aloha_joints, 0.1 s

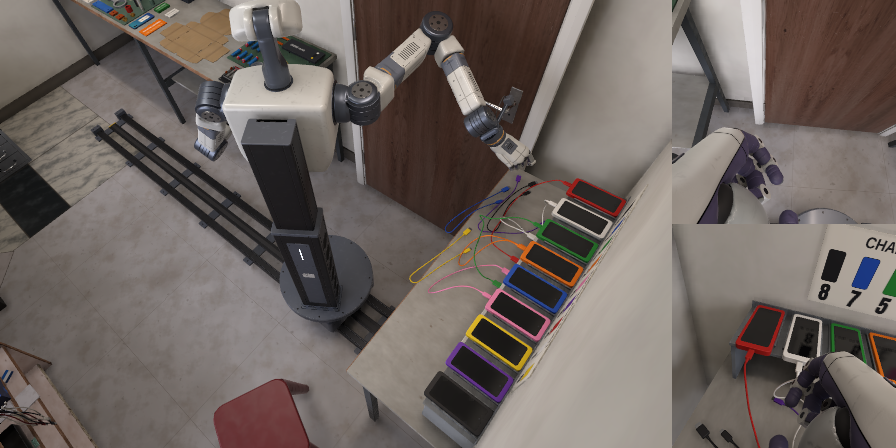R joints 97 32 105 124 -38 -53 -40, 91 -705 1023, 34 -28 -90, -64 -77 0, 16, tips 17 25 107, 18 69 108, 6 43 74, -10 40 66, -22 39 60. L joints 15 27 -27 126 52 -96 54, 365 63 946, -51 -44 -74, -86 21 46, 14, tips 17 -26 106, 17 -67 108, 7 -43 74, -10 -40 66, -21 -39 60. Torso joints 767. Base. Camera -869 -352 2104, 53 15 -84, 12 -99 -10
[0.258, 0.472, -0.472, 2.204, 0.906, -1.683, 0.949, 0.15, 0.017, -0.026, 0.106, 0.017, -0.067, 0.108, 0.007, -0.043, 0.074, -0.010, -0.040, 0.066, -0.021, -0.039, 0.060, 1.693, 0.550, 1.834, 2.167, -0.661, -0.933, -0.697, 0.16, 0.017, 0.025, 0.107, 0.018, 0.069, 0.108, 0.006, 0.043, 0.074, -0.010, 0.040, 0.066, -0.022, 0.039, 0.060, 0.767, 0.000, 0.000, 0.000]

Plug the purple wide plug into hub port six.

[0.258, 0.472, -0.471, 2.203, 0.907, -1.683, 0.949, 0.15, 0.017, -0.026, 0.107, 0.017, -0.067, 0.108, 0.007, -0.043, 0.075, -0.010, -0.040, 0.066, -0.021, -0.039, 0.059, 1.685, 0.530, 1.822, 2.111, -0.669, -0.993, -0.739, 0.16, 0.017, 0.025, 0.107, 0.018, 0.069, 0.108, 0.006, 0.043, 0.074, -0.010, 0.040, 0.066, -0.021, 0.039, 0.059, 0.767, 0.000, 0.000, 0.000]
